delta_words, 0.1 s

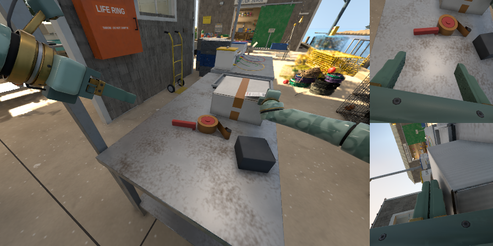R 427 280 583, 46 11 88, -4 99 -11, 0. L -158 124 275, 44 64 63, 82 0 -57, 77. Base. Head 0 38. Camera 1204, 0 61 79, 100 0 0

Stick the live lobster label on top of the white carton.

R right 2 up 4 away 2 tipright 1 open 29 L right 0 B500500500 E499500
